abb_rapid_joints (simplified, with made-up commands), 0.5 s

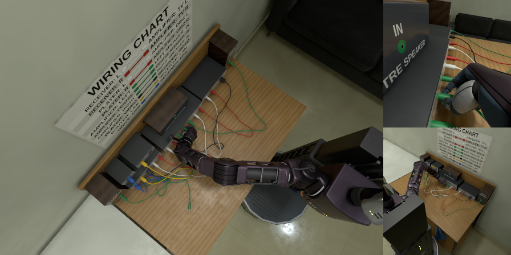R joints 114 48 138 72 -34 47 -10, 163 -674 43, -11 -52 -85, -98 21 0, 0, tips 6 34 102, 13 51 106, 5 38 53, -9 36 47, -18 35 43. Torso joints 560. Base. Camera 369 -467 1240, -19 -15 -97, -61 79 0
MoveAbsJ [114.2,48.4,137.7,72.3,-33.8,47.5,-10.4], v10, fine, tool0;
g_MoveTo 0.0;
Set_thumb [6.4,34.3,102.1];
Set_index [12.8,51.0,106.5];
Set_middle [5.4,37.8,52.7];
Set_ring [-8.6,35.7,47.2];
Set_little [-18.4,34.9,43.0];
Set_torso [559.7];
Set_base [0.0,0.0,0.0];

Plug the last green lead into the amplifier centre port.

MoveAbsJ [117.0,45.5,133.9,80.8,-37.1,38.3,-11.1], v80, fine, tool0;
g_MoveTo 5.7;
Set_thumb [7.0,26.6,102.9];
Set_index [12.1,57.9,106.2];
Set_middle [5.3,37.8,53.4];
Set_ring [-8.9,35.2,47.7];
Set_little [-18.2,34.9,42.9];
Set_base [0.3,0.0,0.0];
